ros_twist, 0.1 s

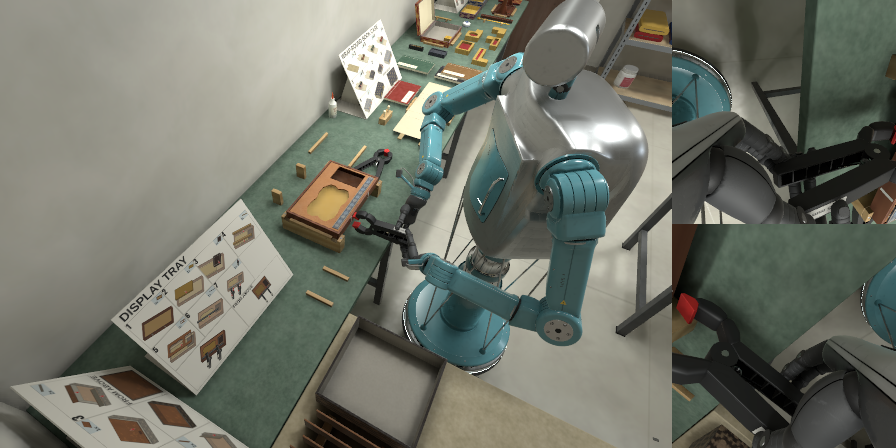R 356 51 84, 43 90 0, 0 0 -100, 51, tips 16 19 125, 24 85 126, 6 85 125. L 329 77 81, 27 -96 1, -1 1 100, 52, tips 12 -15 127, 21 -81 129, 4 -84 125. Base. Camera 503 812 1011, 4 -64 -76, -100 -7 1

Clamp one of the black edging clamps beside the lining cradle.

right_twist: {linear: {x: 0.000, y: 0.000, z: 0.000}, angular: {x: 0.00, y: 0.00, z: 0.00}}
right_gripper: {position: 0.000}
right_thumb: {thumb_x: 0.000, thumb_y: 0.000, thumb_z: 0.000}
right_index: {index_x: 0.000, index_y: 0.000, index_z: 0.000}
right_middle: {middle_x: 0.000, middle_y: 0.000, middle_z: 0.000}
left_twist: {linear: {x: 0.000, y: 0.000, z: 0.000}, angular: {x: 0.00, y: 0.00, z: 0.00}}
left_gripper: {position: 0.018}
left_thumb: {thumb_x: 0.004, thumb_y: -0.010, thumb_z: -0.010}
left_index: {index_x: 0.003, index_y: 0.012, index_z: -0.004}
left_middle: {middle_x: 0.000, middle_y: 0.021, middle_z: -0.007}
cmd_vel: {linear: {x: 0.000, y: 0.000}, angular: {z: 0.00}}
